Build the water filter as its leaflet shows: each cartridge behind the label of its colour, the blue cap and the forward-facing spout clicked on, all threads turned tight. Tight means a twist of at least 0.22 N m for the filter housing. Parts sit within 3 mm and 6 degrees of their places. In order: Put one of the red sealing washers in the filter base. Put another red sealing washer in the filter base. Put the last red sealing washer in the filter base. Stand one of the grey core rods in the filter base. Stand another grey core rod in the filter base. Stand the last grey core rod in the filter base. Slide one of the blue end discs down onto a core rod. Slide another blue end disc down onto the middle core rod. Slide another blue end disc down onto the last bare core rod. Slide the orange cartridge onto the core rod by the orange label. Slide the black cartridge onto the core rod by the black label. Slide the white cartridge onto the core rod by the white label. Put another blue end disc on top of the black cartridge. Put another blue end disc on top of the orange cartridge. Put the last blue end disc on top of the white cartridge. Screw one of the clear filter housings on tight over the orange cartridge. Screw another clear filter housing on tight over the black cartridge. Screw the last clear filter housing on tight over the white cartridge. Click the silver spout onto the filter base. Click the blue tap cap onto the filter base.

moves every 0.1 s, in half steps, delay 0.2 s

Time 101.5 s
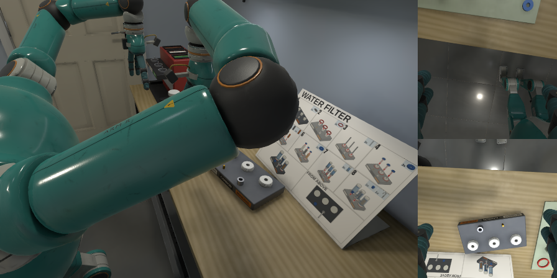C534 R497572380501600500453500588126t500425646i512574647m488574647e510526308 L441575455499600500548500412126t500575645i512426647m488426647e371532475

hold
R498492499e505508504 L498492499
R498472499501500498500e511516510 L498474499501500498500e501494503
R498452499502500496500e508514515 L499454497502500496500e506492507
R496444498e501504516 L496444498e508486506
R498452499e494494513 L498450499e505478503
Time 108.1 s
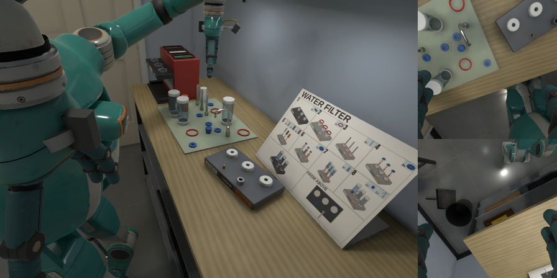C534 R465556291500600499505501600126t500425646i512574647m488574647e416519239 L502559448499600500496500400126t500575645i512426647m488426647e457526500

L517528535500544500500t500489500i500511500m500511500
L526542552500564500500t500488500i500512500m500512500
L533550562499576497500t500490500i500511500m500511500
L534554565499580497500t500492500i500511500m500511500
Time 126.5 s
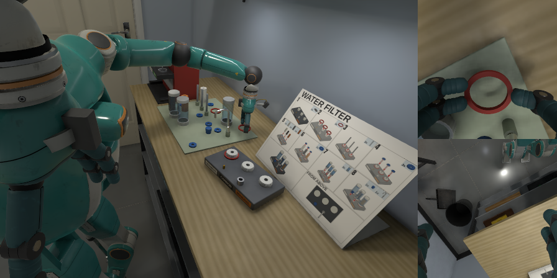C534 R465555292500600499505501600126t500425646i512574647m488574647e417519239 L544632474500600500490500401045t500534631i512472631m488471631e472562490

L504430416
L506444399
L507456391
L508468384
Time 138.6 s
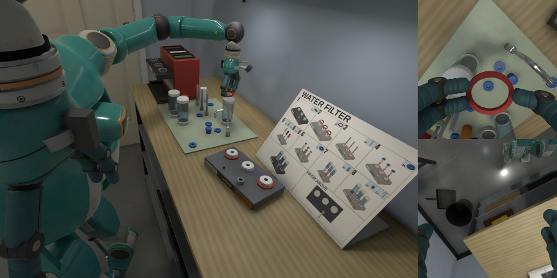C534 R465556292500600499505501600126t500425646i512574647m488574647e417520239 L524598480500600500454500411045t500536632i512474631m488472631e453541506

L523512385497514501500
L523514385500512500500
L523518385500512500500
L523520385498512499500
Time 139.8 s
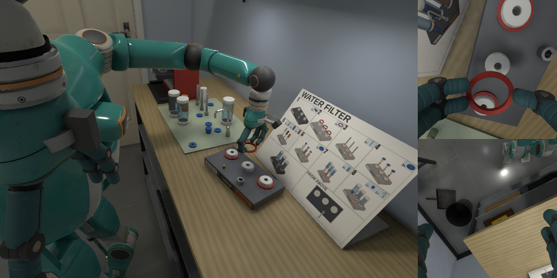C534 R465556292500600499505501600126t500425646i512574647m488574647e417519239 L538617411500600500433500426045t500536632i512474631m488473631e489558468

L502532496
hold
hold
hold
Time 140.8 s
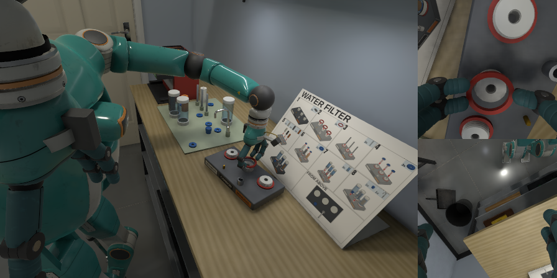C534 R465556292500600499505501600126t500425646i512574647m488574647e417519239 L539627408500600500432500427045t500536632i512474631m488473631e490565463

L500512500
L500512500
L500512500
L500512500
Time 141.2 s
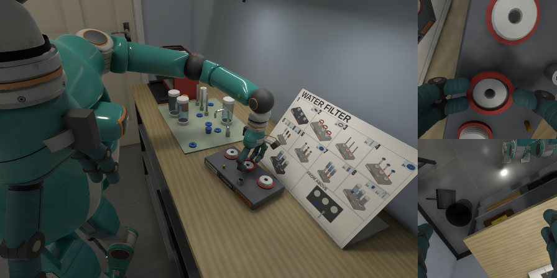C534 R465556292500600499505501600126t500425646i512574647m488574647e417519239 L539630407500600500432500427045t500536632i512474631m488473631e490566463

L500510500
L500510500
L500512500
L500512500
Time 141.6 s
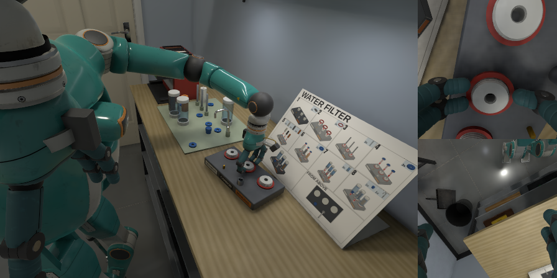C534 R465556292500600499505501600126t500425646i512574647m488574647e417519239 L539632407500600500432500427045t500536632i512474631m488473631e490567463

L500500500
hold
hold
hold
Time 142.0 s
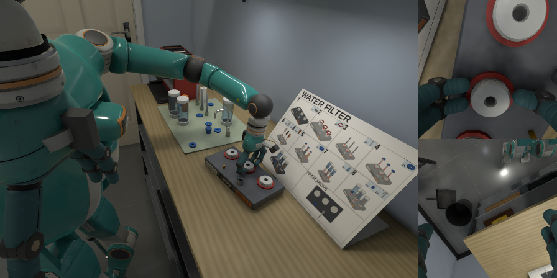C534 R465556292500600499505501600126t500425646i512574647m488574647e417519239 L539633407500600500432500427045t500536632i512474631m488473631e489567462

hold
hold
Lt500494499i500504499m500506497
Lt500497500i500502500m500503499
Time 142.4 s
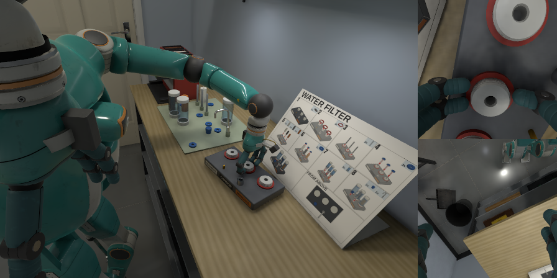C534 R465556292500600499505501600126t500425646i512574647m488574647e417519239 L539633407500600500432500427045t500536632i512474631m488473631e489567463

L500498500t500500501i500499500m500499500
Lt500502502i500498500m500498500
Lt500504504i500496500m500496500
Lt500505506i500495500m500495501
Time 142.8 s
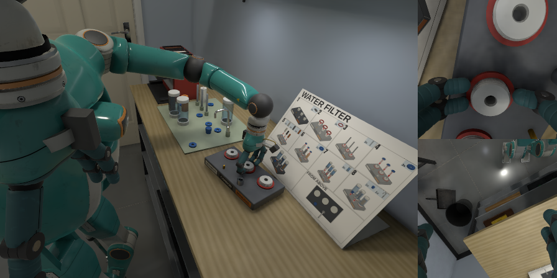C534 R465556292500600499505501600126t500425646i512574647m488574647e417519239 L539633407500600500432500427045t500536632i512474631m488472631e489567463

Li500491506m500493506
Lm500494506
Lt500501500
Lt500503500
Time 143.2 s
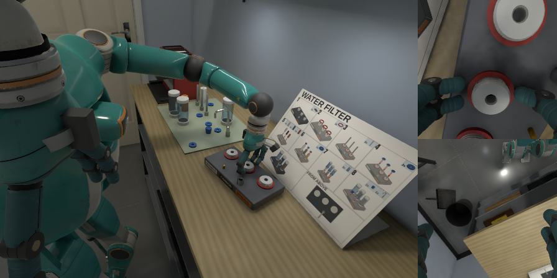C534 R465555292500600499505501600126t500425646i512574647m488574647e417519239 L539632408500600500432500427055t500539637i512467634m488466634e489567463

Lt500501498
L498502499t500499497
L498496499t500499497
L499474502t500500499
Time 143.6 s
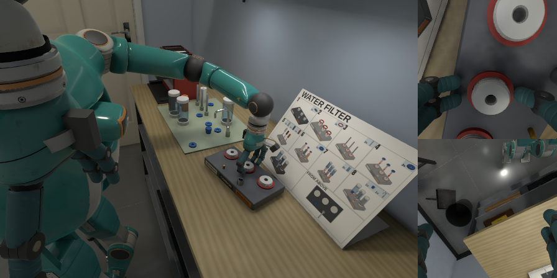C534 R465556292500600499505501600126t500425646i512574647m488574647e417519239 L539632408500600500432500427057t500538636i512463637m488463637e490567463

L499452506t500499499i500503497m500503497
L495430515t500489496i500511494m500511494
L489418528500498500500t500488496i500512495m500512495
L485414546500494500500i500510497m500510497
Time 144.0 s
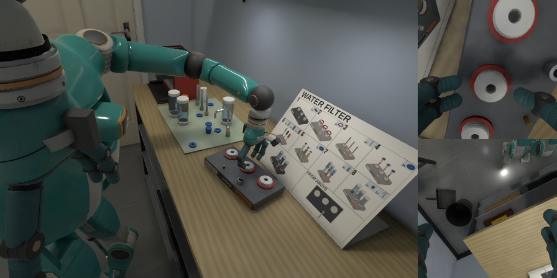C534 R465555292500600499505501600126t500425646i512574647m488574647e417519239 L539625408500600500432500427054t500537633i512465635m488465635e490564464

L479424563500492500500i500506499m500506499
L474434578500490500500t500498499i500506499m500506499
L470446592499490502500t500494500i500505500m500505500
L466460601499490502500t500494499i500501499m500501499
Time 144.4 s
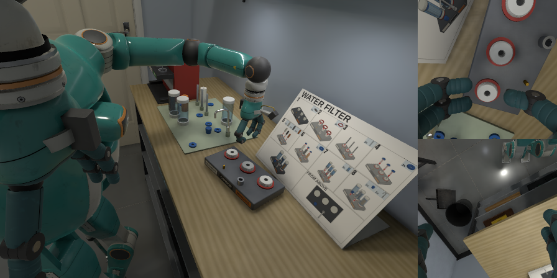C534 R465556292500600499505501600126t500425646i512574647m488574647e417519239 L535608419501600500435501424031t500526630i512477631m488477631e486556473

L465470607499488502500t500500501i500502500m500502500
L463480611501486503500t500502500
L462486613502488501500t500500499i500503499m500503499
L462492613500488500500t500500499i500501500m500501500
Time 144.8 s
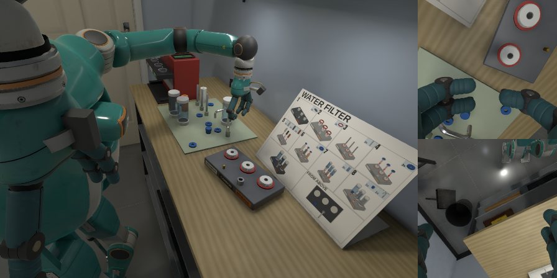C534 R465556292500600500505500600126t500425646i512574647m488574647e417519239 L527600441500600500442500419024t500522630i512480630m488480630e475549490

L462498613500488500500t500497499i500502499m500502499
L462500613500488500500t500499500i500500501m500500501
L462500613502486501500t500497500i500501500m500502500
L462500613501486503500t500499501i500499501m500499501
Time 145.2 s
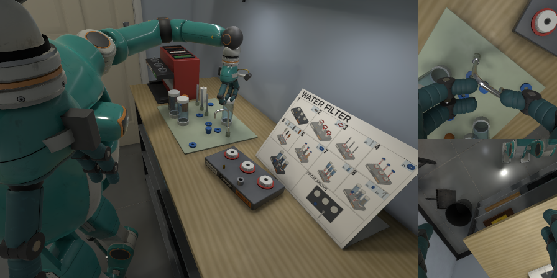C534 R465556292500600500505500600126t500425646i512574647m488574647e417519239 L519598465501600500450500414022t500521629i512482630m488482630e457543503

L461502614500488500500i500499500m500499500
L461506614500488500500
L463510611500488500500
L467522604500488500500
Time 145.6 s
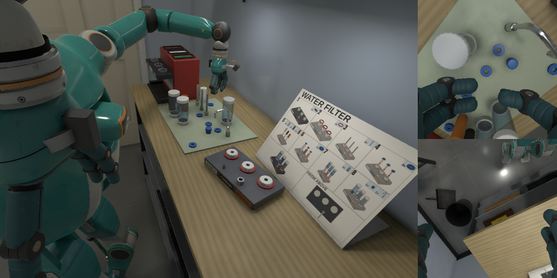C534 R465556292500600499505500600126t500425646i512574647m488574647e417519239 L511599490500600500458500409021t500520629i512482631m488482631e441535510

L471536590502490501500
L477546562502492501500
L489546532
L496532514
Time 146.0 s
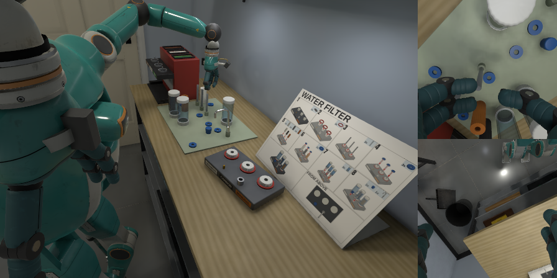C534 R465556292500600499505501600126t500425646i512574647m488574647e417519239 L504604510500600500466500406021t500520630i512481631m488481631e431530511

L499514502
hold
hold
L497516496
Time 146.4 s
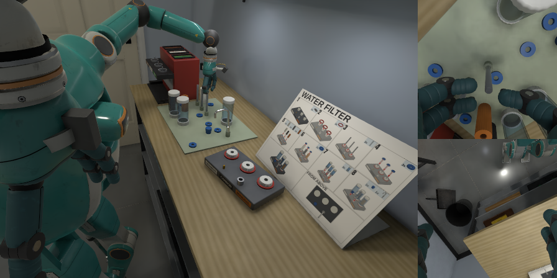C534 R465555292500600499505501600126t500425646i512574647m488574647e417519239 L503610513500600500467500406021t500520630i512481631m488481631e431531511

L496534494
L495542496
L498536499
L500522500
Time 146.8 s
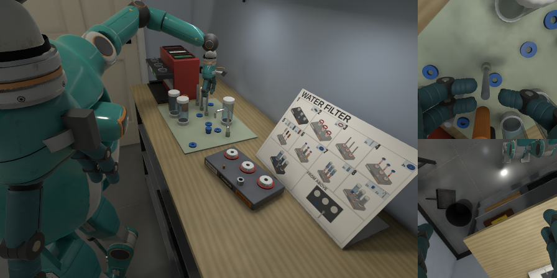C534 R465556292500600499505501600126t500425646i512574647m488574647e417519239 L502614512500600500466500406021t500520630i512481631m488481631e432532511

hold
L500500500
Lt500496500i500504500m500504500
Lt500495500i500505500m500505500
Lt500495500i500505500m500505500
Lt500496500i500505500m500505500
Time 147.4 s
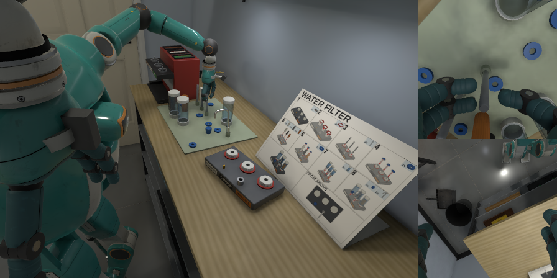C534 R465555292500600499505501600126t500425646i512574647m488574647e417519239 L502618512500600500467500406020t500519630i512482631m488482631e432534512

Lt500497500i500505500m500505500
Lt500497500i500505500m500505500
Lt500497500i500505500m500505500
Lt500496500i500505500m500505500
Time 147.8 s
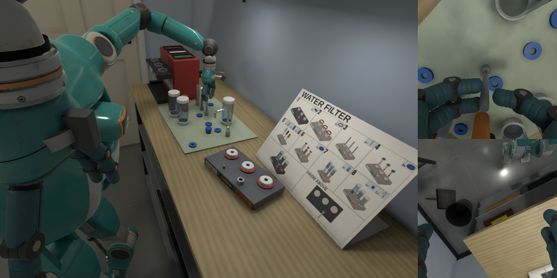C534 R465556292500600499505501600126t500425646i512574647m488574647e417519239 L502618512500600500467500406008t500514630i512488631m488488631e432534512

Lt500496500i500505500m500505500
Lt500500499i500500499m500501499
hold
L500496500
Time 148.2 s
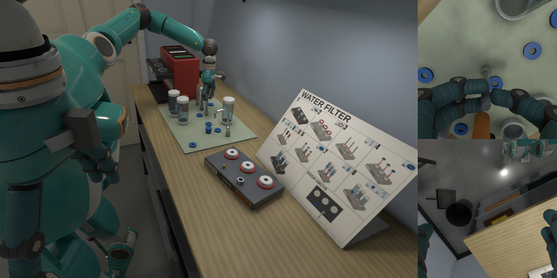C534 R465556292500600499505501600126t500425646i512574647m488574647e417519239 L502618512500600500467500406000t500511630i512494631m488492631e432534512

L500492500t500497499i500502500m500503499
L500482500i500502500
L500474500
L500468500
